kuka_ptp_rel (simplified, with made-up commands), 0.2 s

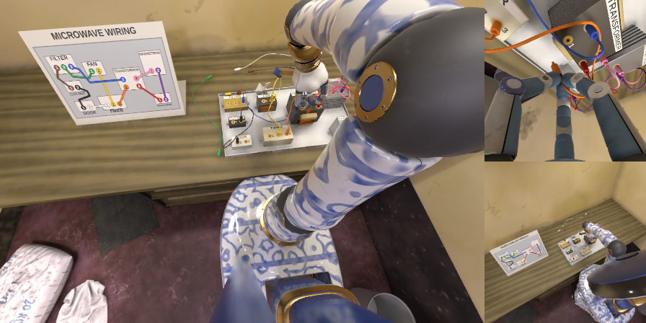R joints -14 -2 -18 121 -27 62 71, 384 -125 998, 0 -39 -92, 47 -81 35, 1, tips 0 -15 145, 5 0 148, -6 0 147. Torso joints 454. Base. Head -7 66. Camera -1 144 1455, 41 -5 -91, -12 -99 0

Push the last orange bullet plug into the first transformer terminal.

PTP_REL {A1 -1.36, A2 3.42, A3 1.90, A4 -1.82, A5 -4.02, A6 0.79, A7 15.10}
GRIP(0.0)
